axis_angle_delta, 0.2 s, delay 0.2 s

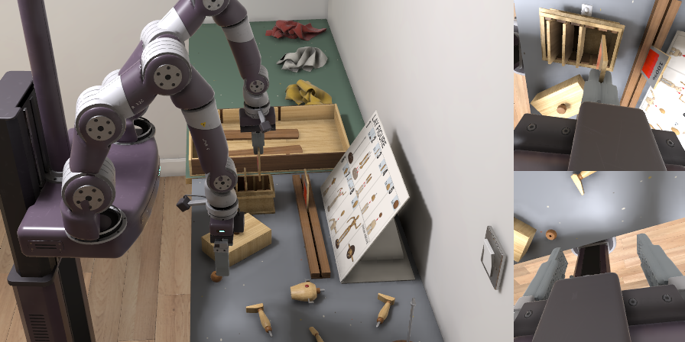R 325 -130 1005, 0 0 -100, 0 -100 0, 94. L 377 334 1000, 1 8 -100, 99 11 2, 4. Base. Camera 481 -1432 2114, -5 83 -56, 100 5 -2

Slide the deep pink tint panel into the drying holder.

right position: 0.0 0.0 0.0
left position: -1.2 0.7 -2.5; rotation: 0.73 0.67 0.13 0.5; gripper: 0.0
base: 0.0 0.0 0.0
